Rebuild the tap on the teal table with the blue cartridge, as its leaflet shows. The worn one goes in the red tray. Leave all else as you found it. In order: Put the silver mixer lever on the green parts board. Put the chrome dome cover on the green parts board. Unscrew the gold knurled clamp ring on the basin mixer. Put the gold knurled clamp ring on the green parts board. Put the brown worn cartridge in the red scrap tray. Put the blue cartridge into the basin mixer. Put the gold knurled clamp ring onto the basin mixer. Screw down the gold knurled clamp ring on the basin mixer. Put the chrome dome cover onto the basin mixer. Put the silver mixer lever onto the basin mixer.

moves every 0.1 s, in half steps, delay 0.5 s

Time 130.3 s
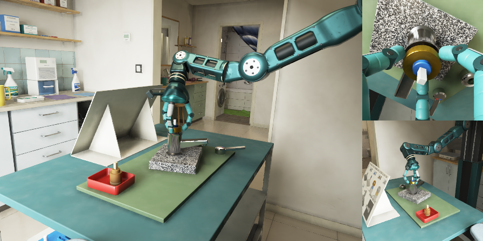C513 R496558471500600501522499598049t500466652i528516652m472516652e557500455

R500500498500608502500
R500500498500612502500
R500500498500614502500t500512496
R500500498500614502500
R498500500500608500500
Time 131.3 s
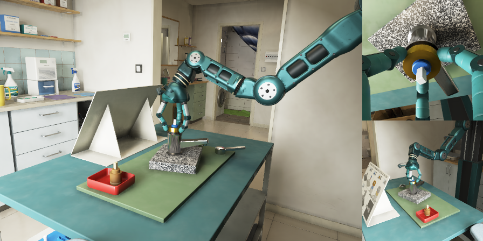C513 R496558471500600500599500516044t500468652i526515652m474515652e569520445

R498498500t500504499i495497498m505497498
Rt500499500i501500500m499500500
Rt500499500
Rt500498500i501501500m499501500
Rt500497500i502501500m499501500
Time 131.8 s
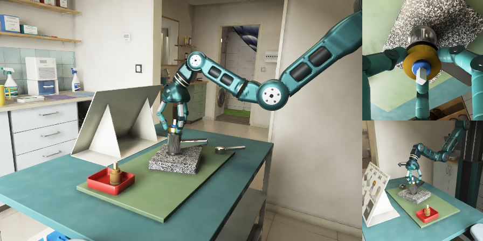C513 R496558471499600500599501485045t500468652i526515652m473515652e570522442

Rt500495500i505503500m495503500
Rt500495500i506503500m495503500
R500500500500500498500
R500496500
R502480500t500497500i503502500m497502500
R504464504502498502500
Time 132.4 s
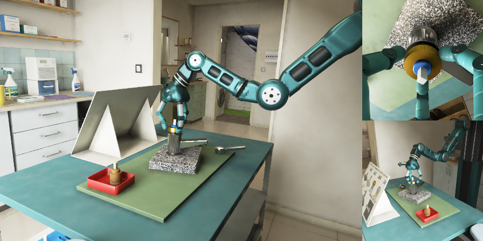C513 R496558471499600500599501484053t500464652i530517652m470517653e570522442

R515458515506496506500
R528466528507492509500
R541484543511488515500
R547500551515486519500
R549514553519484521500
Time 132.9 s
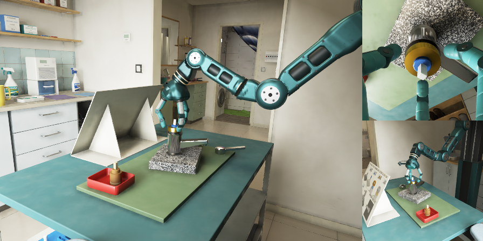C513 R496555471500600501599500485064t500460652i535520652m465520653e570521442

R547522551521482519500
R548530555521482515500
R550536559519480509500
R552544564516478503500
R548552567512478497500
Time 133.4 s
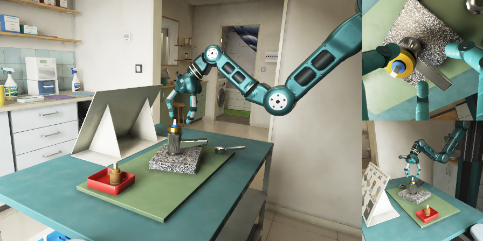C513 R505550481486598511599515495067t500458652i536521652m464521653e578527444

R540556563508482495500
R532558554506486494500
R517550539504490496500
R507536522504494498500
R501520510502496500500
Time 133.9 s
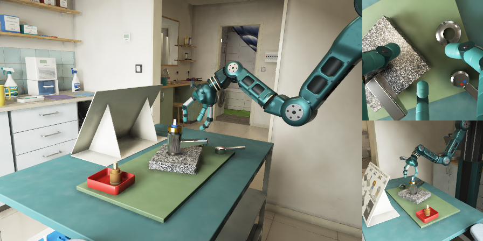C513 R519561499473594523596523519067t500458652i536521652m464521653e595535446

hold
hold
hold
R494508504496500494500
R489516509491500489500
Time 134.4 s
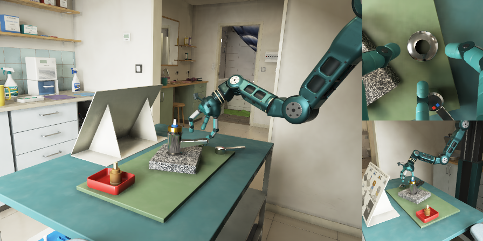C513 R523572508474593524594519528067t500458652i536521652m464521653e596534449

R485520513485498483500
R483522515481498479500
R483524515480498477500
R487526513480498477500
R491526507483496481500
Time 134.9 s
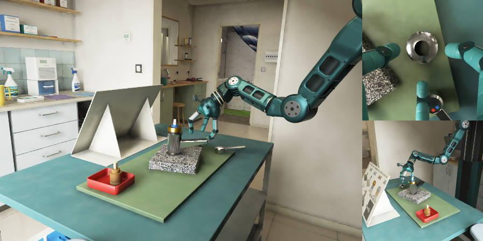C513 R522574509477595521595517528067t500458652i536521652m464521653e594532452

R496528504487498487500t500503500i498499500m503498500
R498530500492500493500t500505500i496498500m505497500
R500526500498500498500
R502516498t500505500i496498500m505497500
Rt500505500i496498500m505497500
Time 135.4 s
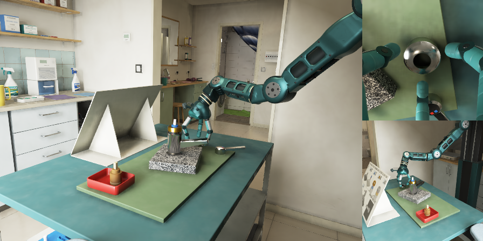C513 R519581512497600504596502529067t500458652i536521652m464521653e581517466

Rt500505500i496498500m505497500
Rt500499500i496498500m501500500
Rt500501500i499499500m503499499
Rt500512496i487493495m515491494
R500498500t500522492i476486489m526485488
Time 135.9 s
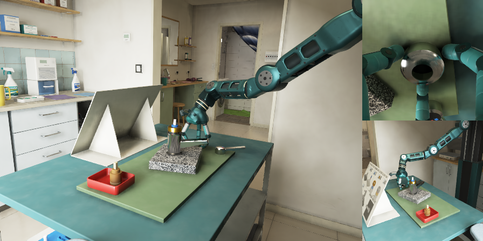C513 R519586512500600500596500529055t500464652i532519652m469518653e578511469

R498476498t500528488i468482483m533481482
R494454494502500502500
R489440481507500509500t500526489
R486436467513500515500i470483484
R483436459517500521500m532481482
R479438455518500525500
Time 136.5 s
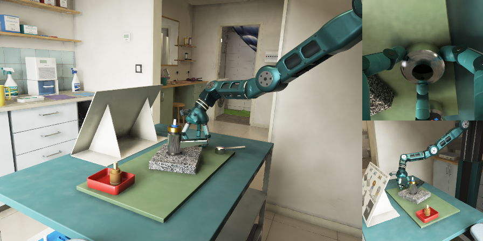C513 R519586512500600500596500529049t500467652i529517652m471516652e578512469

R476438446518500527500
R470434440514500525500
R464432433505498514500
R458434431492498497500
R458440435483500481500
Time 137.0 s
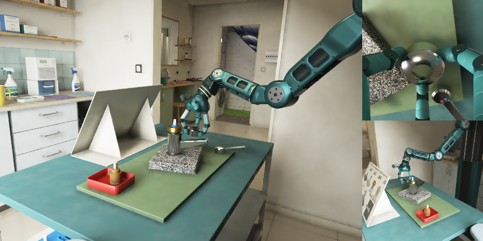C513 R515569505487598511595510530049t500467652i528516652m472516652e584523459

R458446439478500472500
R460456439480500471500
R460464433484500473500
R466478440489500479500
R477504460495500490500
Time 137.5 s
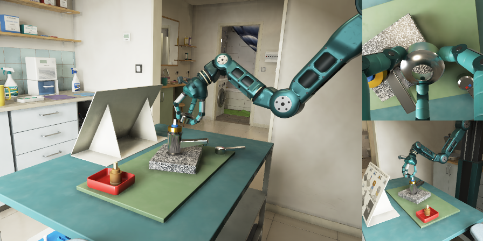C513 R505550487479597514594516530049t500467652i528516652m472516652e581527449

R489518481m532480482
Rm532480482
R500502500m532480482
R500500500m532480482
R500500500500500500500m531480482
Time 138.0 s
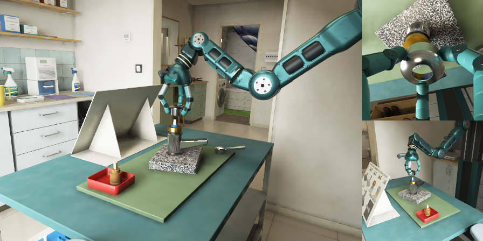C513 R496543471500600501596500529048t500467652i528516652m472516652e565515448

R500502500m531480482
R500506500498500500500m531480482
R500510500m531480482
R500512502m531480482
R500512500m531480482
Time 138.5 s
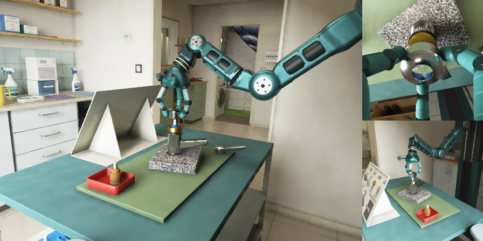C513 R496545470500600501596500529048t500467652i528516652m472516652e566516448

R500512500m531480482
R500510500m531480482
R500510500m531480482
R502510500m531479482
R502512500m531479482
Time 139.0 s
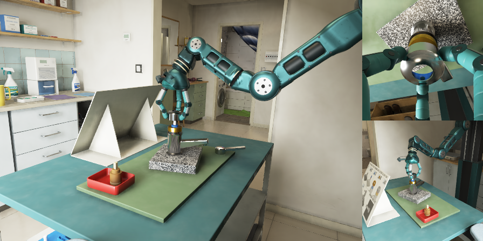C513 R496547471500600500596500529048t500467652i528516652m472516652e566516448

R500512500m531479482
R500510500m531479482
R500510500m531479482
R500510500m531479482
R500510500m531479482
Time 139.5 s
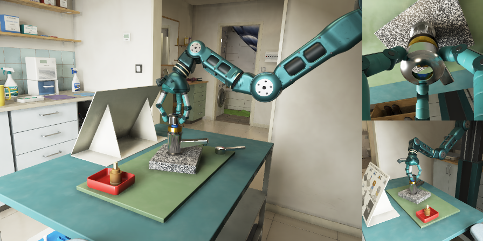C513 R496550471500600500596500529048t500467652i528516652m472516652e567517447

R500510500m531479482
R500512500m531479482
R500512500m531479482
R500510500m531479482
R500510500m531479483
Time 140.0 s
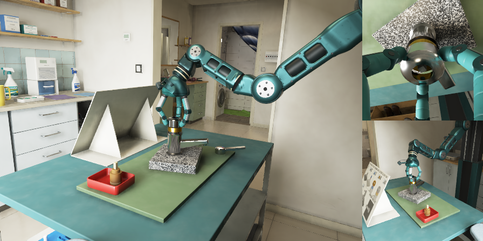C513 R496553471500600500596500529048t500467652i528516652m472516652e568518447

R500512500m531479483
R500512500m531479482
R500510500m531479482
R500510500m530479483
R500510500m530479483
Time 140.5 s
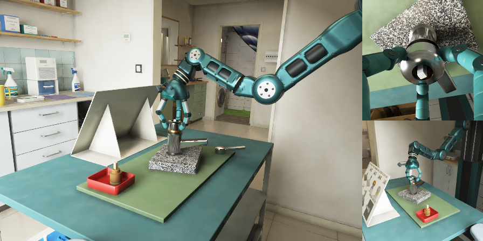C513 R496556471500600500596500529048t500467652i528516652m472516652e568519447

R500512500m530478483
R500516500m530478483
R500520500m530478483
R500524500i471482485m530478483
R500528500i471482485m530478483
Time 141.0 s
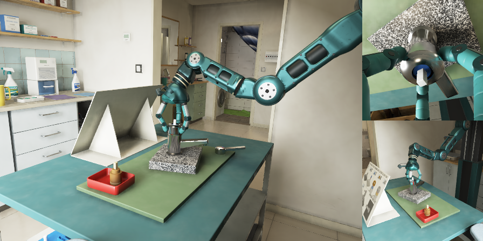C513 R496559471500600500596500529048t500467652i528516652m472516652e569519446

R496504502500500500500
R496502502500500498500
R496504502
hold
hold
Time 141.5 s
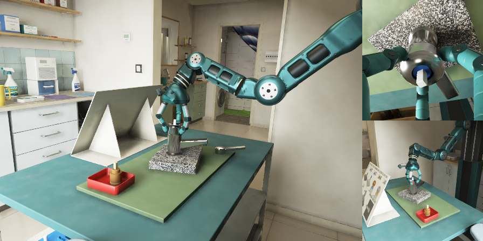C513 R496559470499600500596501529048t500468652i528516651m472516652e569519446

hold
R498504500t500525490i471483485m531482484
R500502500500500498500t500512496i485491494m516491494
R500500500t500499500i500500501m500500501
Ri501500500m499500500
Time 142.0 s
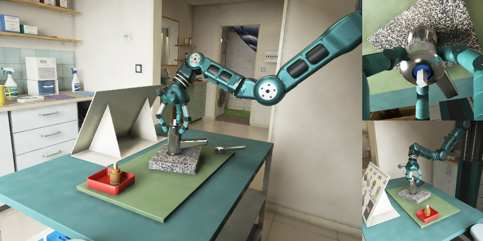C513 R496559470499600500596501529048t500467652i528516651m472516652e569519446

R500498500t500499500i501501500m499501500
Rt500499500i501501500m499501500
Rt500497500i502501500m498501500
Rt500493500i506503500m494504500
Rt500494500m495503500
hold
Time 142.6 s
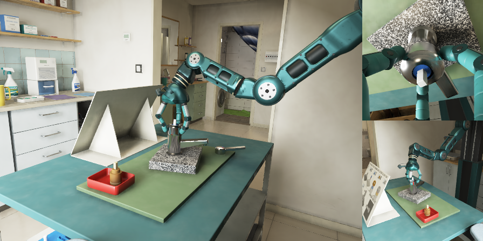C513 R496559470500600500596500529054t500465652i530518652m469518653e569519446

R500496500
R500476500500502500500
R504454502500502502500
R524438508503504508500
R547436513509506513500t500502501i498499501m503498500
R575454521513508519500t500504501i496498501m505497500
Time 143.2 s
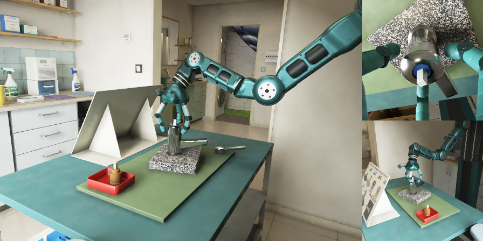C513 R496559470500600500596500529066t500458652i536521652m464521653e569519446

R596478528517510523500t500505500i496498500
R606504531518512523500t500504499i495497499m504497499
R604520531517512521500t500512497i486492496m514492496
R598532533513512515500t500501500i499500500m499500500
R594542534508512507500m497502501
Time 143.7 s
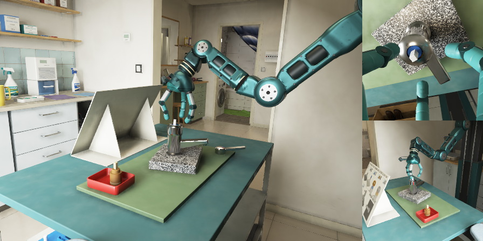C513 R502545473493600505596506526065t500459653i535520653m465520653e575524446

R588554536502512500500
R578562535498512496500
R564572534498510496500
R548578531498508498500
R526568524498506498500
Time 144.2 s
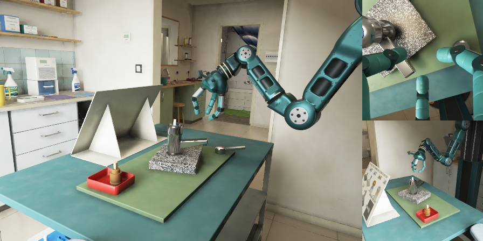C513 R529548482475595520596522517046t500467652i527516651m473515651e601539438

R509550515500504500500
R501526508
R500508502
hold
hold
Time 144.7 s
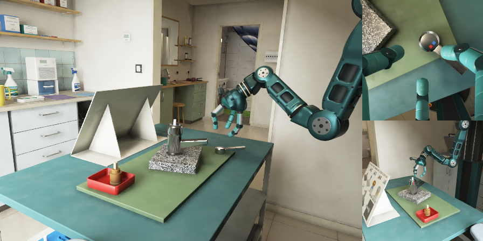C513 R546565490478595521598521508055t500464652i531518652m469518652e612542433

R494510504496498496500
R489520507491498489500
R485524511487496485500
R483526515483494481500
R485528515481494479500
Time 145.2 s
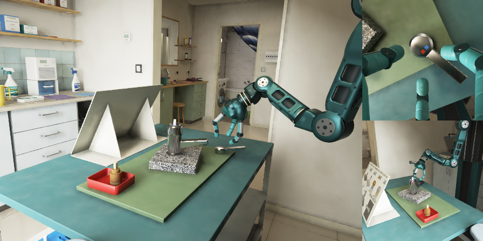C513 R547571492478595521598521507055t500464652i531518652m469518652e613543431

R487530511481494481500
R492532505485494485500
R496532502489496489500t500502500i498499500m502499500
R500528502t500505500i496498500m504497500
R500524500
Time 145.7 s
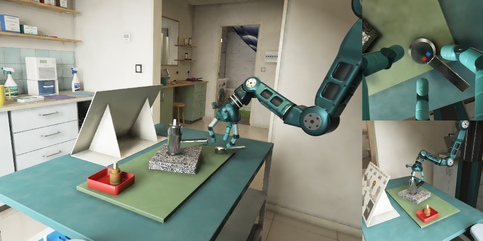C513 R544578495492599508599507509055t500464652i531518652m469518652e605539441

R500514500t500505500i496498500m504497500
Rt500505500i496498500m504497500
Ri496498500m504498500
Rt500505500i496498500m504497500
Rt500504499i494497498m506496498
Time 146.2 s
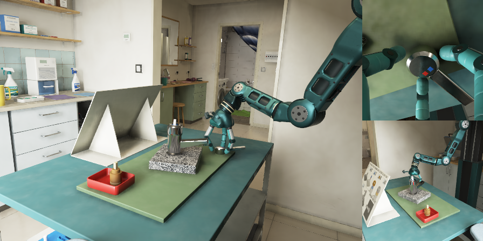C513 R543586496501600499599499512049t500467652i529517652m471517652e600536447

Rt500515494i481489491m520489490
R500496500t500525487i469482481m531482480
R500476500t500528485i466480478m535480477
R496452498502502502500
R481428491509504511500
R467414480515504517500t500526487
R458418471518506523500
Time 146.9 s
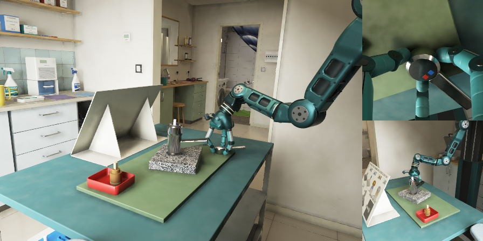C513 R543587496501600500599500512038t500473652i524514652m476514652e601536446

R450430469520506527500
R438436466514506527500
R428438461507508520500
R423442459496508506500
R418448461485506491500
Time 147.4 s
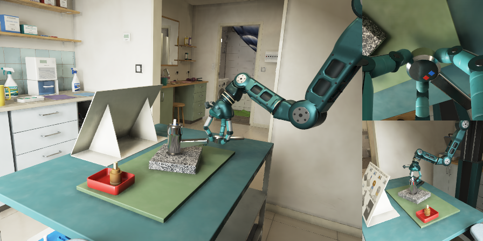C513 R539572494493600506599506509036t500475651i524514652m477513652e601537444

R418456462479506479500
R420460463480506473500
R420466461484506473500
R422472461487506477500
R442486468493504487500
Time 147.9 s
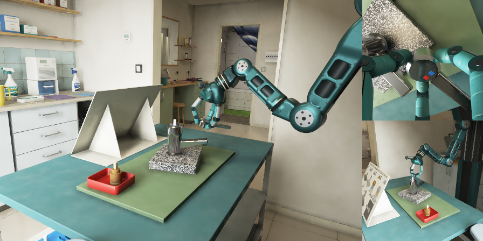C513 R521555484476596516597523504036t500475651i524514652m477513652e596537440

R465502480496502496500
R485506491
hold
hold
hold
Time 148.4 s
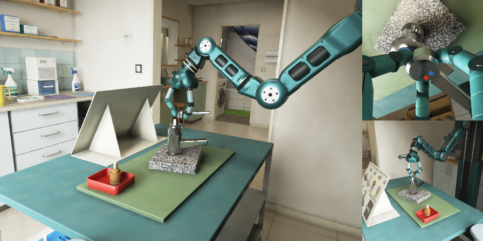C513 R498545472501600500600499495036t500475651i524514652m477513652e567518446

hold
R500504500502498500500
R502510502502494502500
R502512502
R500510502
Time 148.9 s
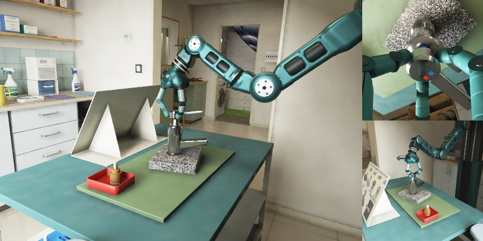C513 R495546470501600499600499495036t500475651i524514652m477513652e566517445

R500510500
R500510498
R502514500
R500516500
R500512500
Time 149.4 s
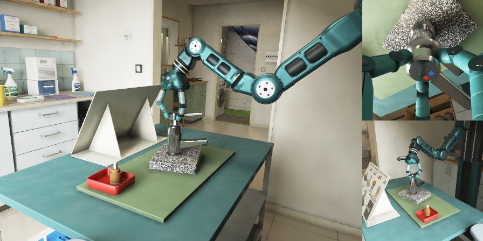C513 R495548471500600500600500498036t500475651i524514652m477513652e567518445

R500510500
R500510500
R500514500i466482478m534482478
R500520502
R500524502500500498500
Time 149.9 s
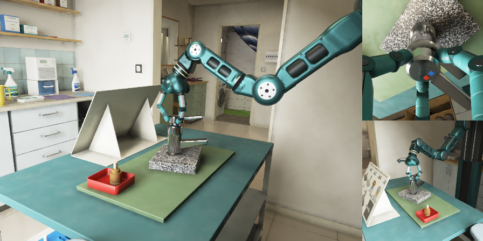C513 R495551471500600500600500498036t500475651i524514652m477514652e568519444

R500528500i466482479m534482479
R500532500
R496502504500500498500
hold
R496504502
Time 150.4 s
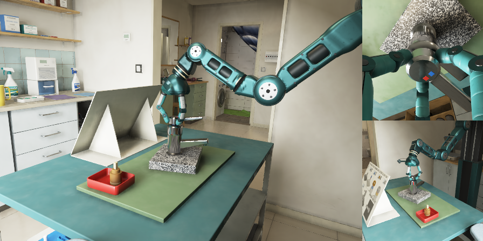C513 R495551471499600500600501498036t500475651i523514651m477514651e568519444

hold
hold
hold
R500502502t500516493i479488489m522487489
R500500502t500503499i496498499m504498499
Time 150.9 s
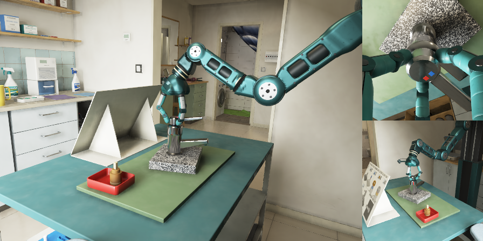C513 R495551471501600500600500498036t500475651i524514651m476514651e568519444

Rt500499500i501500500m499500500
Rt500499500
Rt500498500i501501500m499500500
Rt500498500i502501500m499501500
Rt500493500i506503500m495503500
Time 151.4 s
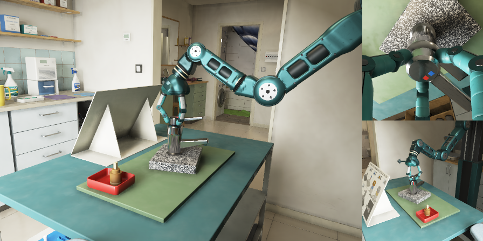C513 R496551470500600501600500498038t500474652i524514652m476514652e568520444

Rt500493500m494503500
hold
R500496500t500497500
R500478500t500493500i506503500m494503500
R500458498500500502500t500488500i511506500m490506500
R508446497503500512500t500487500i512507500m489507500
R518444493509500523500
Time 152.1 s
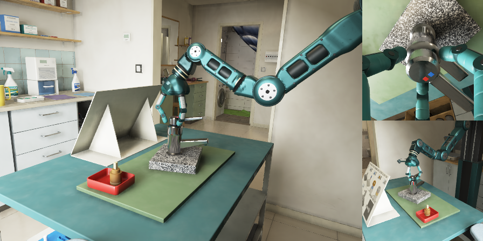C513 R495551471500600501600500497053t500465652i530517652m469518652e568520444

R525448490512500529500
R531452488512500531500
R539446485510500527500
R543440483509500519500
R535448486505500512500
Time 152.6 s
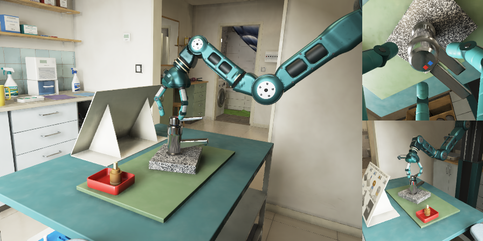C513 R496544471496600502600504498075t500454652i540523652m460523652e568519445

R525462492502500506500
R512480495
hold
hold
hold
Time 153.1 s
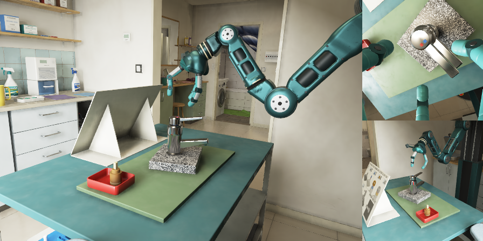C513 R504528467471595512596529499084t500450652i544525652m456525652e577528441

hold
hold
hold
hold
hold
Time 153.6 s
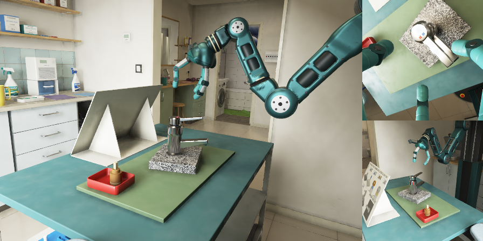C513 R507523466468594513595532500084t500450652i544525652m456525652e577528441

hold
hold
hold
hold
hold
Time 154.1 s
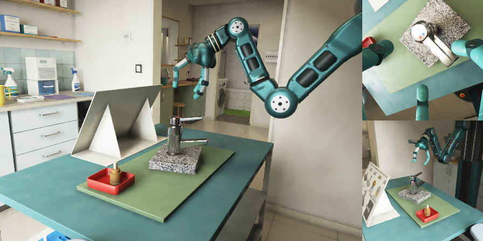C513 R507523466468594513595532500084t500450652i544525652m456525652e577528441

hold
hold
hold
hold
hold
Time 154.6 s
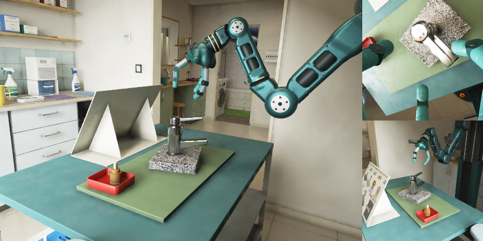C513 R507523466468594513595532500084t500450652i544525652m456525652e577528441

done
